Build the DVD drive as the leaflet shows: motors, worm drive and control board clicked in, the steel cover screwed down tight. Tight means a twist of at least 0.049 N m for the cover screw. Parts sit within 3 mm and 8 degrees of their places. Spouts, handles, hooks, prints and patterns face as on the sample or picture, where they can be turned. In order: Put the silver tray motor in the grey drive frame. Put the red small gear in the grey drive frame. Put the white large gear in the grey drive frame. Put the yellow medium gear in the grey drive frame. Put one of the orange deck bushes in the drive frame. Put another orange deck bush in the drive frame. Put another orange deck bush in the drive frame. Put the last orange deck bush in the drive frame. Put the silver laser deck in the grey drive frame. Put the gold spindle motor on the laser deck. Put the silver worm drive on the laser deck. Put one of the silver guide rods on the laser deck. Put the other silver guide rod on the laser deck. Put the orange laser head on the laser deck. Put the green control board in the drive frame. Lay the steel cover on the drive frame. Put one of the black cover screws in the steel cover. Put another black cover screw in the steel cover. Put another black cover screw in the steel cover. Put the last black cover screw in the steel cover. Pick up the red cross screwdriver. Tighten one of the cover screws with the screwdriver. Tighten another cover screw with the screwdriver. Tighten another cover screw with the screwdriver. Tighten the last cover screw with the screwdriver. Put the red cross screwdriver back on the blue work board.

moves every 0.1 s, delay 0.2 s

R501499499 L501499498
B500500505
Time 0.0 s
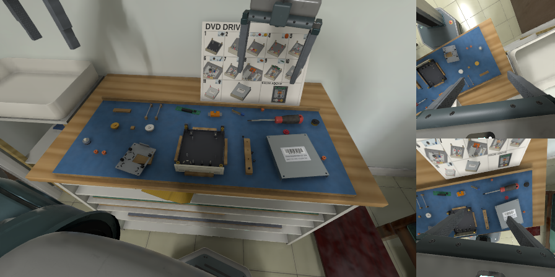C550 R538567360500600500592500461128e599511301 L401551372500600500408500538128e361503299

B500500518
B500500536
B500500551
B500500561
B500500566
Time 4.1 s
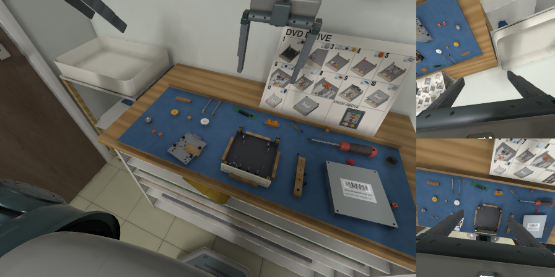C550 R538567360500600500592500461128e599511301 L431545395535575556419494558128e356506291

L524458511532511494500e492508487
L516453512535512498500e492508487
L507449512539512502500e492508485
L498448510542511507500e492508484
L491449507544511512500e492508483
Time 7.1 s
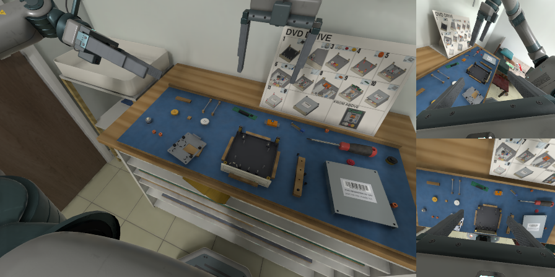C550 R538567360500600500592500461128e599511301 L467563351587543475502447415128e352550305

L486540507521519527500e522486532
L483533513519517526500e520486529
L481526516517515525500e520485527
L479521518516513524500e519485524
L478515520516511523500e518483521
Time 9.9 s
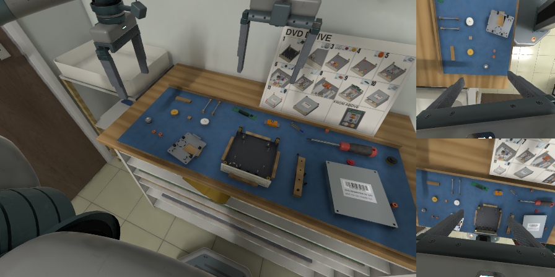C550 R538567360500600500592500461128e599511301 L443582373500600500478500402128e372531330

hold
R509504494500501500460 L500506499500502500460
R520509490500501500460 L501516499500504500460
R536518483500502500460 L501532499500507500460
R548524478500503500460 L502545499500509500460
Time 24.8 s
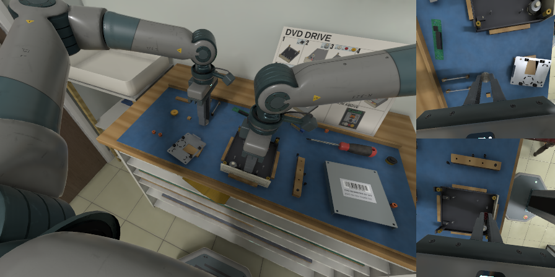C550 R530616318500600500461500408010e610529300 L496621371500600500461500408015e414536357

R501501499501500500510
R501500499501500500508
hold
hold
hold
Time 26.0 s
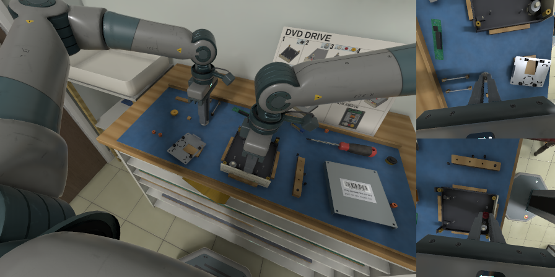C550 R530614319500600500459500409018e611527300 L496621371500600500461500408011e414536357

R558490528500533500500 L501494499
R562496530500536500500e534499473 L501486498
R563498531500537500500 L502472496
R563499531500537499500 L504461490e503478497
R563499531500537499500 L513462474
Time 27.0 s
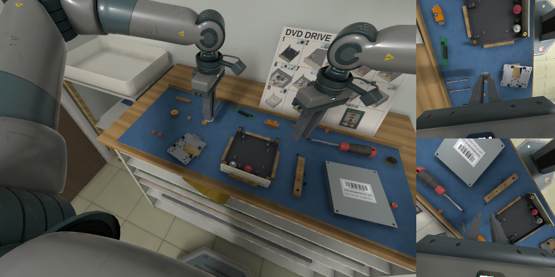C550 R572607340500600499404500471024e632525282 L502607361500600500461500408011e418528357

R563501531501536499500 L536499432e554488505
R561505530501536499500 L536502433e557491504
R551515525501530499500 L532509439e556497503
R538526519501522499500 L527516448e550504503
R522530511501513499500 L518520464e537511503
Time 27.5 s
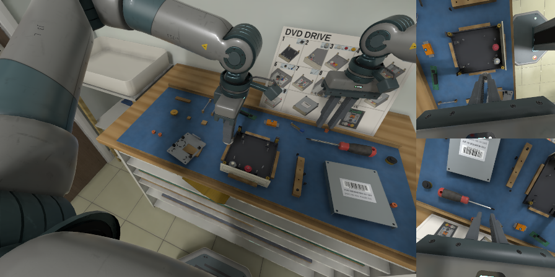C550 R596607353500600499402500520024e636527279 L516607335499600501461500408011e437522359

R510527505 L510519479e522512503
R503517502 L504513490
R500508500500501500500 L500507496
hold
hold
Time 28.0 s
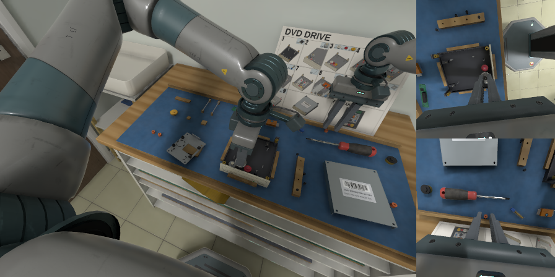C550 R606617358500600500408500539024e636533280 L523613321499600500461500408011e452524360

hold
R499499499
hold
L499499500
R498499499
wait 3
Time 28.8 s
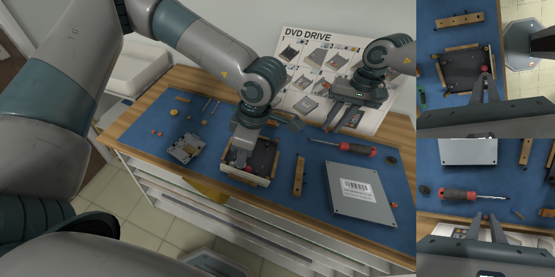C550 R606618358500600500408500540024e636534280 L523614321500600500461500408011e452525360

hold
L499500500
L498502500
L498504500
L498505500
L499506500
L499506499
L499506499
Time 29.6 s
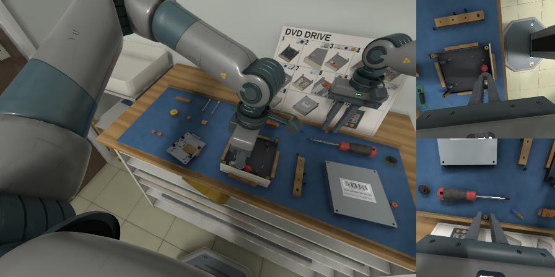C550 R606618358500600500408500540024e636534280 L523615321500600500461500408010e452526360

L499506499
L499505499
hold
L499501500500500500510
L499501500500500500508
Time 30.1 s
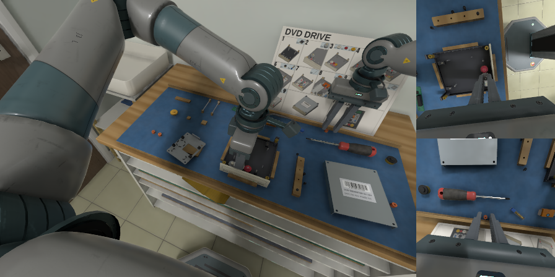C550 R606618358500600500408500540024e636534280 L523618321500600500461500408010e452527361

hold
hold
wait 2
L500492499
L498483501
L491472509
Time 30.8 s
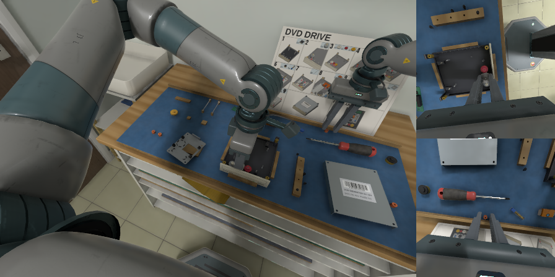C550 R606618359500600500408500540024e636534280 L523618321500600500461500408018e452528361

L480467519
R499498499 L468472533e447488496
L458482544500500500506e437496495
L452491551
L449497554
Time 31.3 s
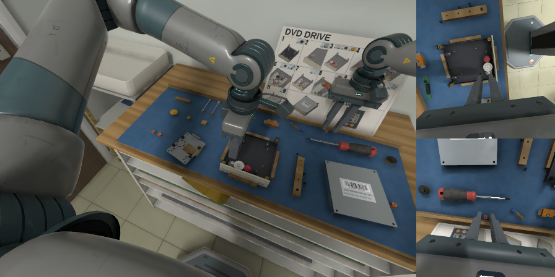C550 R606618358500600500408500540024e636534280 L517608328500600500461500408018e443523360

L448499555
L448500555e438514487
L448499555e443513485
L448499555e450512484
L448499555e453511483
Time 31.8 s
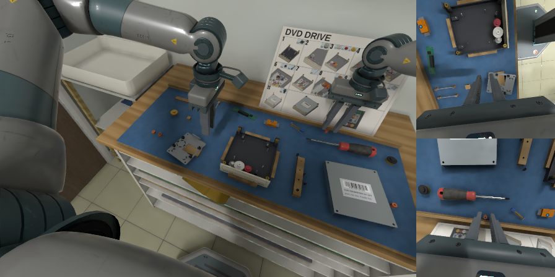C550 R606618358500600500408500540024e636534280 L498607349500600499461500408024e416527356

L448499555e460512484
L449500555e465511485
L450503553e472510487
L456514547e477514490
L464524538e484517494
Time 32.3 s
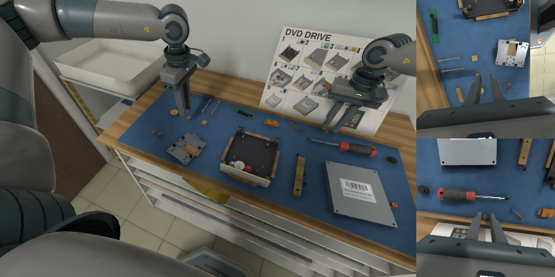C550 R606618358500600500408500540024e636534280 L477607371500600499461499408024e397531349

L476529525e493518499
L487527513e498513501
L496518504
hold
hold
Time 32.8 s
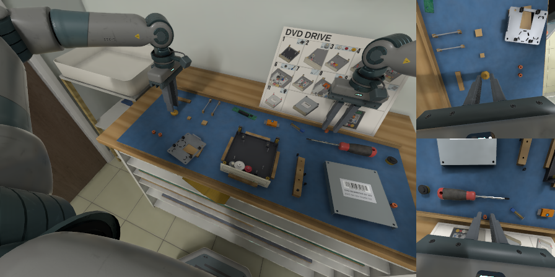C550 R606618358500600500408500540024e636534280 L466617384500600499461499408024e391537346

L500500498
hold
hold
hold
hold
L501499498
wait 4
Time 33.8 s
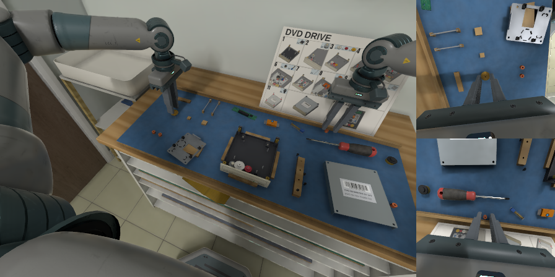C550 R606618358500600500408500540024e636534280 L466618384500600500461500408024e390537346

L501502499
L501505499
L501507499
L501507499
hold
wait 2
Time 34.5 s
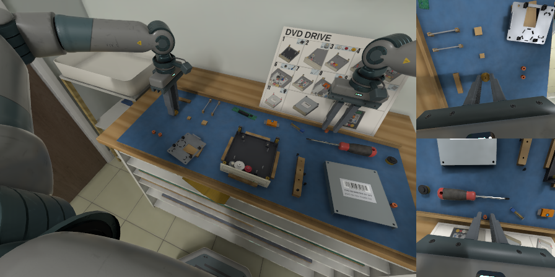C550 R606618358500600500408500540024e636534280 L466620383500600500461500408024e391538347

L500499499500500500476
hold
hold
hold
hold
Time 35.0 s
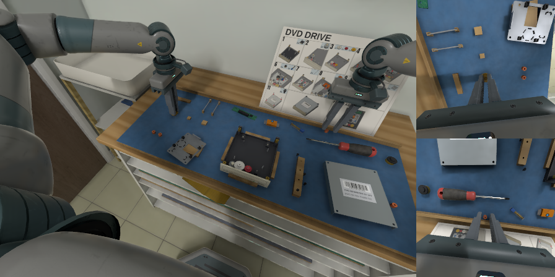C550 R606618358500600500408500540024e636534280 L466621384500600500461500408011e391539347

hold
R500505499 L500494499
R500511498 L500487499
R500515498 L501473499
R500514498 L504461496
L515459484
R500504499500500500476 L529463470e516481506
L541476458e525483511
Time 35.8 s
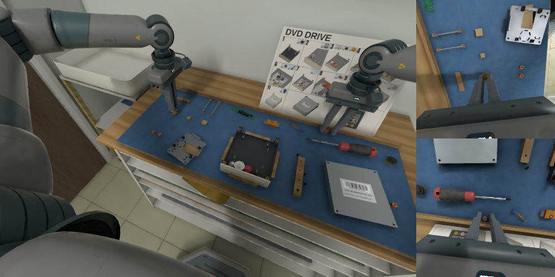C550 R606622358500600499408500540024e636536281 L466615383500600500461500408011e391536346

L548486452e532484514
L551494449e536487516
L552497448e541488517
L552499447e545488517
L552499447
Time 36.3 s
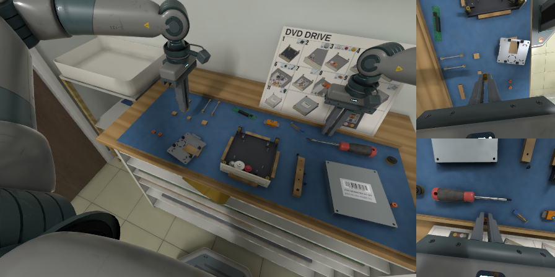C550 R606623358500600499408500540011e636537281 L481605369499600500461500408011e399529350

L552499447
L552499447
L552500447e562491513
L552500447e565489510
L552499447e568489507
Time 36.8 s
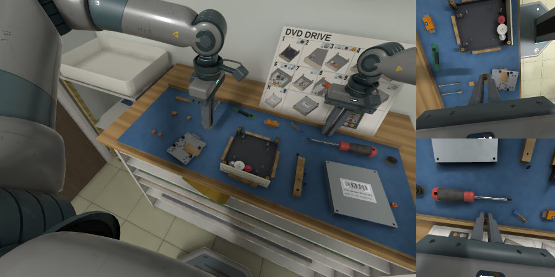C550 R606623358500600499408500540011e636536281 L502605349499600500461500408011e419525356

L552499447e570490503
L551500447e571493500
L550504449e571496497
L544512455
L535521464
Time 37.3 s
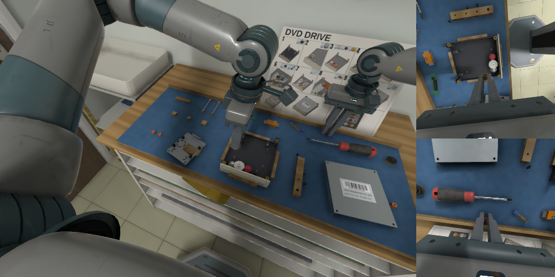C550 R606623358500600499408500540011e636537281 L522605329499600500461500408011e446520359

L522524476
L510522487
L503514495
hold
hold
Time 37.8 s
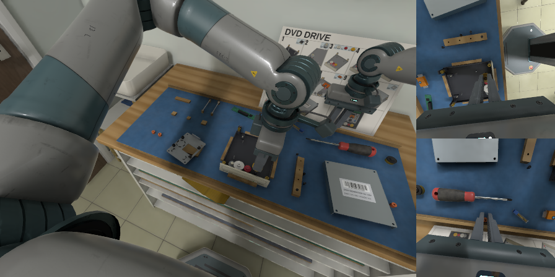C550 R606623358500600499408500540011e636537281 L535612316499600500461500408011e465523358

hold
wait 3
L498500501
hold
hold
hold
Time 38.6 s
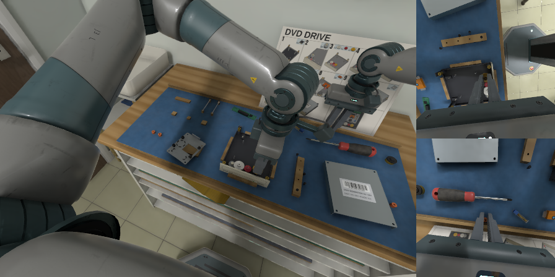C550 R606623358500600499408500540011e636537281 L535614316500600500461500408011e466524358

hold
L499500499
L499502499
L499504499
L499505499
L499505499
L499505499
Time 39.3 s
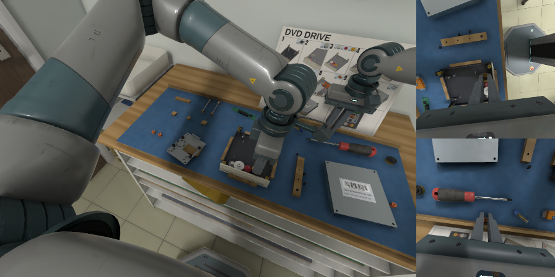C550 R606623358500600499408500540011e636537281 L535615316500600500461500408011e466525358

L499505500
L499506500
L499505500
hold
L499501499500500500510
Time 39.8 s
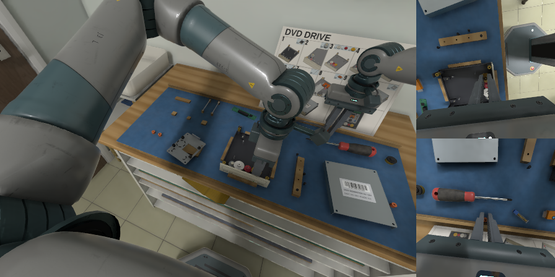C550 R606623358500600499408500540011e636537281 L535617316500600500461500408011e466526359

L499500499500500500507
hold
hold
hold
hold
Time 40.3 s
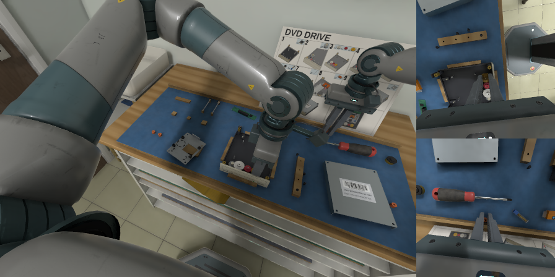C550 R606623358500600499408500540011e636537281 L535618316500600500461500408018e466527359

R499494499 L499493499
R499486499 L498485500
R499471499 L490473504500502499500
R497459498501496500500 L480467509500505499500e470480499
R487457493500483500500 L464471517500509500500
R475461487500466500500e497479497 L451480524500512500506
R464475481500452500500 L442490529500515500500
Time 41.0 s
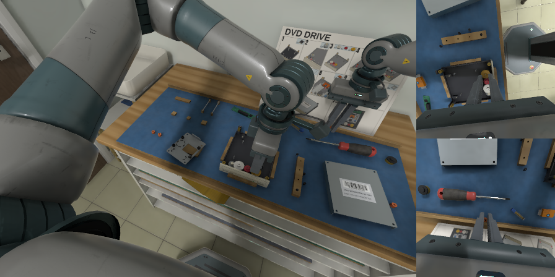C550 R606617358500600500408500539011e636533280 L533612317500600500459500409018e462523358

R459486478500443500500 L437495531500516500500
R456494476499440500500 L436498531500516500500e421510496
R456497475499438500500 L436499531500516501500
R456499475499438500500 L436500531501516501500
R455499475500438501500 L436500531501516501500
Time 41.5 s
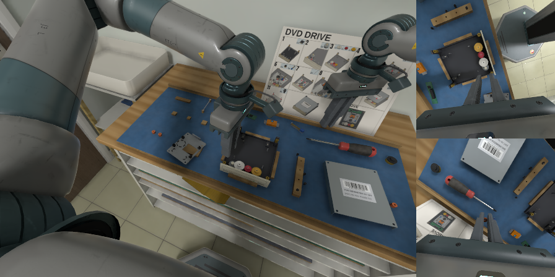C550 R594607352500600500402500480011e636528279 L512607328501600500443500418024e435523359

R455500475500438501500e493502508 L436499531501516501500
R455499475500437501500 L436499531500516501500e428516474
R456499475500437500500 L436499531500516501500e431515470
R456499476499437500500 L436499531500516501500e434515467
R456500475499438500500 L437501531501516501500e439518466
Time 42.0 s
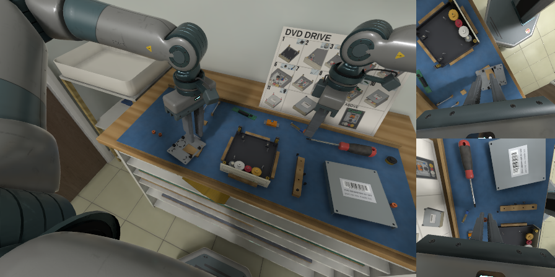C550 R576607343500600500450501413011e634528281 L487607341500600500426500432024e404528352

R456500475499438500500 L439505530501516501500e445520466
R456500475500438501500 L448516525501514501500e458521472
R457499476500437501500 L460527519500511501500
R457501476500438501500 L476530511
R459505476499440500500 L489526505
